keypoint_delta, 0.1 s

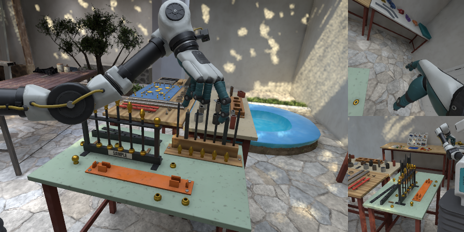R 78 165 459, -2 100 -1, 69 0 -72, 96, tips 15 -12 123, 24 105 124, 6 106 125, -10 40 67, -21 39 60. Base. Camera 585, 1 38 93, 100 -4 0

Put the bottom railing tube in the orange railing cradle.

R500500500t500500500i500500500m500500500r500500500l501500500 B515559477
